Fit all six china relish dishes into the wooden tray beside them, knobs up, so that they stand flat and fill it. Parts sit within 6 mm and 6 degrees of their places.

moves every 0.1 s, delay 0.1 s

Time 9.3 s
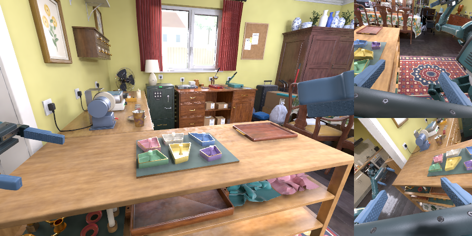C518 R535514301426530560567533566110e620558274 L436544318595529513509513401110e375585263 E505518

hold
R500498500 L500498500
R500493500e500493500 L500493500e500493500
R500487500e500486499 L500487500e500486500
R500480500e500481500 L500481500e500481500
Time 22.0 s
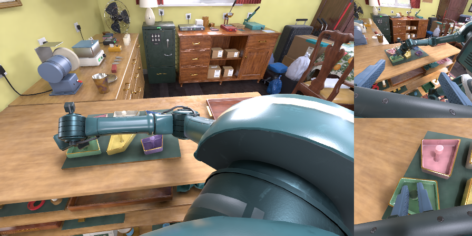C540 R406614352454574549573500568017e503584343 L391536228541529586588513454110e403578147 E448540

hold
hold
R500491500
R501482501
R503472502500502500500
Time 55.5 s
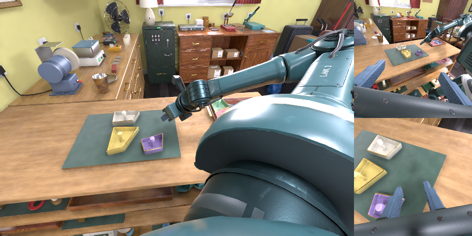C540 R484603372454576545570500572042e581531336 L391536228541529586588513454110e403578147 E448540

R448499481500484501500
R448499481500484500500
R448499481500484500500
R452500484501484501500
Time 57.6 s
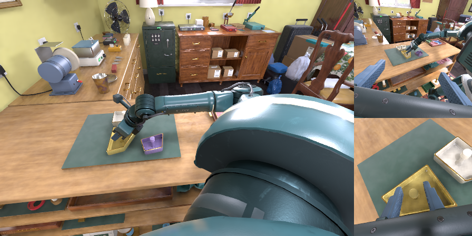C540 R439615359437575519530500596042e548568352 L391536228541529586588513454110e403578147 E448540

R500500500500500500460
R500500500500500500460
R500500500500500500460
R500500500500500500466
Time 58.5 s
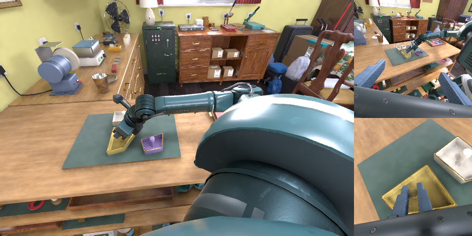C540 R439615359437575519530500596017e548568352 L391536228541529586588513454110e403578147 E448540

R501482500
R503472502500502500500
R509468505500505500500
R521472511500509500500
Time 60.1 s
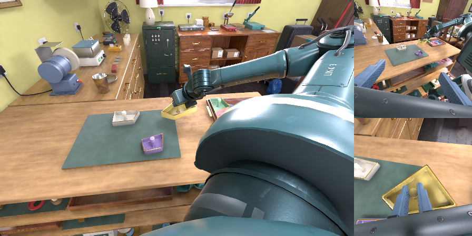C540 R499599391467575557586500550017e581530335 L391536228541529586588513454110e403578147 E448540

R551500525500517500500
R551499525500517500500
R551499525500517500500
R552499525500517500500
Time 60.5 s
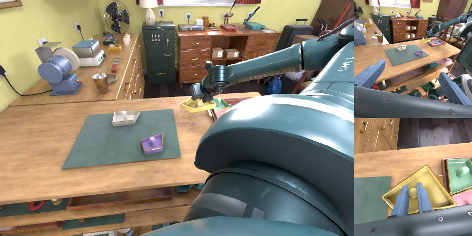C540 R521600402482576563596500527017e585523329 L391537228541529586588513454110e403578147 E448540

R551500525500516500500
R551500525500517500500
R550501525500517500500
R551501524500517499500
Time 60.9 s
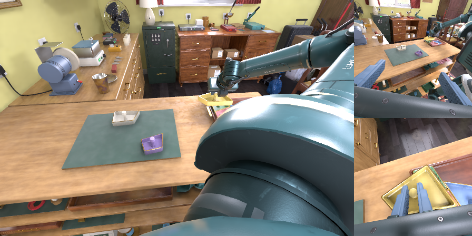C540 R543600414498576565600501502017e586521327 L391536228541529586588513454110e403578147 E448540

R550502524500516499500
R546502522501516500500
R540502519501516500500
R530501514500513500500
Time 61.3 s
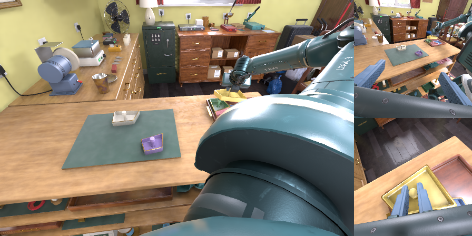C540 R564601424515575564597500477017e585522329 L391536228541529586588513454110e403578147 E448540

R519500509500509500500
R509499504500505500500
hold
hold
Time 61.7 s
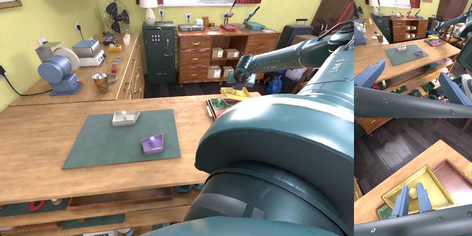C540 R571601427522576562594500466017e584525331 L391536228541529586588513454110e403578147 E448540

hold
R507501500
R513504500
R513509500
R508513500500501500500
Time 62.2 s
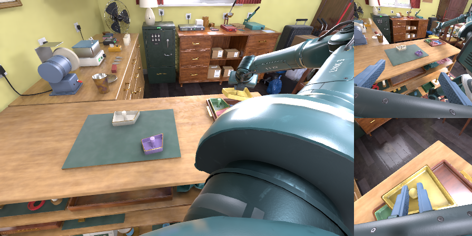C540 R574602428522576562594500466017e584525331 L391536228541529586588513454110e403578147 E448540

R503516500
R501516500
R500516499
R500516498
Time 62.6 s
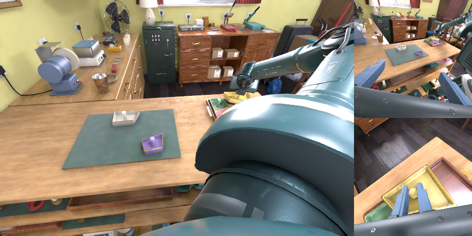C540 R576609428522576561594500465017e583527333 L391536228541529586588513454110e403578147 E448540

R498513499
R495509501
R496506501
R497504501
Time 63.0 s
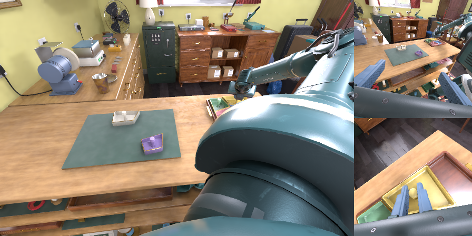C540 R575615427522576561594500465017e582530335 L391536228541529586588513454110e403578147 E448540

hold
hold
R500501500500500500519
hold
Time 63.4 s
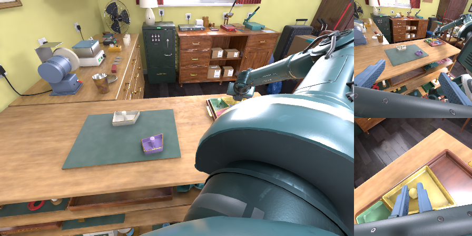C540 R575616427522576561594500465017e581530335 L391537228541529586588513454110e403578147 E448540

hold
R500500500
hold
hold
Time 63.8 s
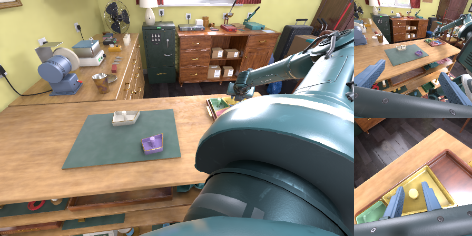C540 R575616428522576561594500466036e581531335 L391537228541529586588513454110e403578147 E448540

R499493499
R497486496500499500500
R490479489500494500500
R481475482500488500503
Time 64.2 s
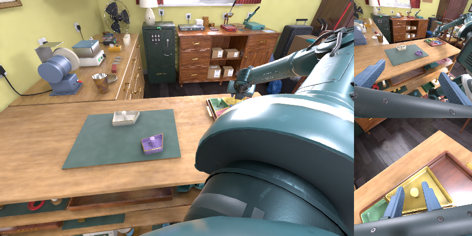C540 R574612426521576562594500467036e582529334 L391537228541529586588513454110e403578147 E448540

R470477475500483500500
R462484470500481500503
R459493468500481500500
R458498467500481500500
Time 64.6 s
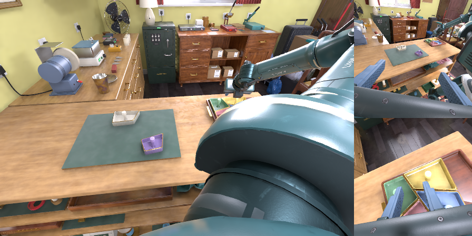C540 R560603415505576565600500491040e586519326 L391537228541529586588513454110e403578147 E448540

R457500467499481500500
R457500467499481500500
R457501468500481500500
R458501468500480500500
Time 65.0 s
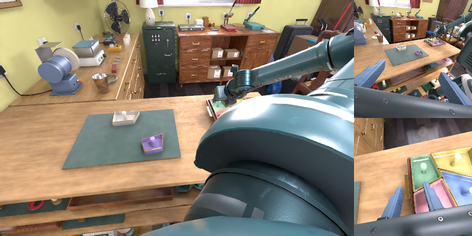C540 R542603400487576564598500520040e589516320 L391537228541529586588513454110e403578147 E448540

R458501467499480500500
R458500467499481500500e497496501
R457500468500481500500e496497504
R457500468500481500500
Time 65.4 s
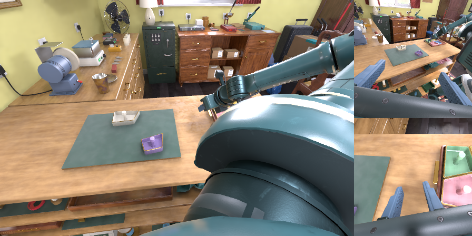C540 R523603386469576557588500547040e589515319 L391536228541529586588513454110e403578147 E448540

R458500469499481500500
R458501470499481500500
R457501472500481500500
R457500473500481500500
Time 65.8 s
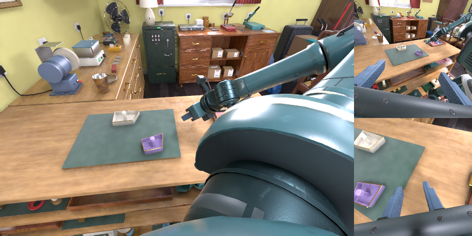C540 R505603372455577546571500570040e587516323 L391536228541529586588513454110e403578147 E448540

R457499473500481500500e486505520
R457500472499481500500e484508522
R460500472499481499500
R465500474500481500500
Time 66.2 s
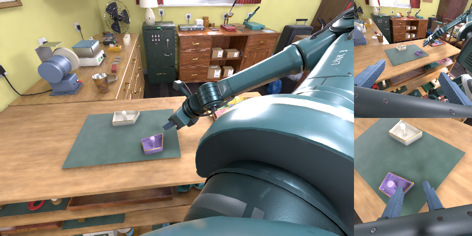C540 R487603360444577531548500588040e581519332 L391536228541529586588513454110e403578147 E448540

R475500479500485500500
R484499486500490500500
R492499493500495500500
hold
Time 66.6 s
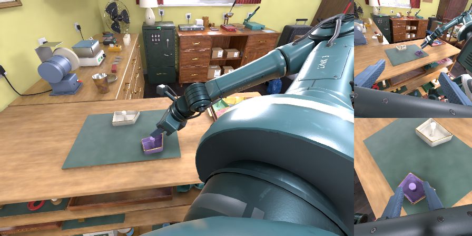C540 R477603352439577519530500595040e577525338 L391536228541529586588513454110e403578147 E448540

R500500500
hold
R500501500
R496508500
R492517501
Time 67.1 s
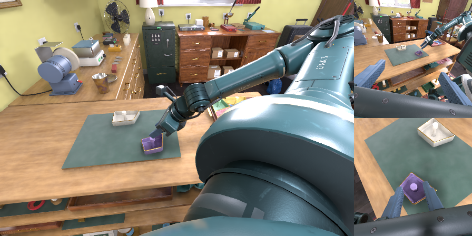C540 R477603352439577519530500595040e577525338 L391536228541529586588513454110e403578147 E448540

R490522502
R490523502
R493518502
R495512501
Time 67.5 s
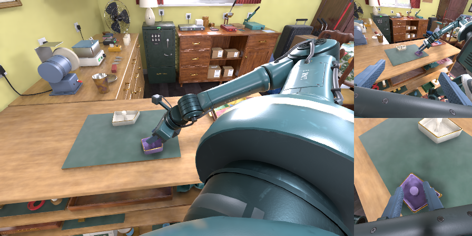C540 R472612352439577519530500596040e574537343 L391536228541529586588513454110e403578147 E448540

R498506501
hold
hold
R500499500500499500460
hold
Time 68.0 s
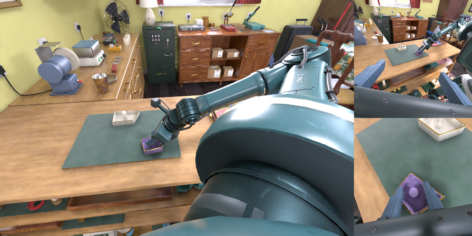C540 R472614353439577519530500595040e573540344 L391536228541529586588513454110e403578147 E448540

hold
hold
hold
hold
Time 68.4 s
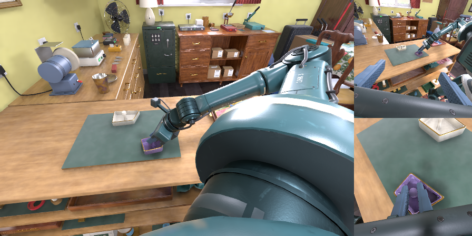C540 R471614353439577518529500596017e573540344 L391536228541529586588513454110e403578147 E448540

hold
hold
R500492501
R500482502500501500500
R502473505500503500500
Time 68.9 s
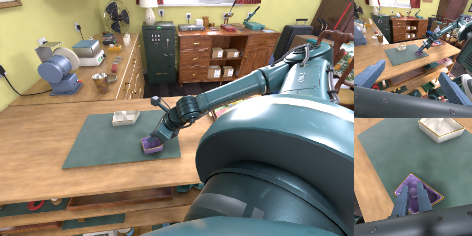C540 R472612353439577519529500596017e574539343 L391536228541529586588513454110e403578147 E448540

R506469510500506500500
R517472518500511501500
R530480525500516501500
R541489528500519500500
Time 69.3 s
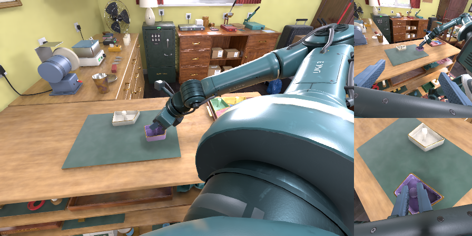C540 R477600359442577526541500591017e577529339 L391536228541529586588513454110e403578147 E448540

R546497528500519500500
R549500527500519500500
R549500525500520500500
R548500524500520500500
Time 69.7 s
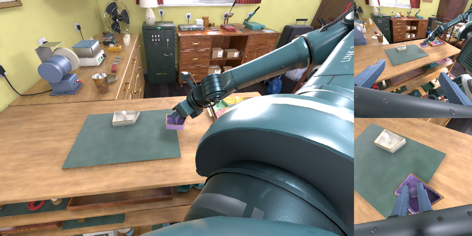C540 R497599371452577541566501575017e582516329 L391536228541529586588513454110e403578147 E448540

R547500523500519500500e509491481
R547500524500519500500e507492484
R547499525500520499500e506495487
R548499527500520499500e505497489
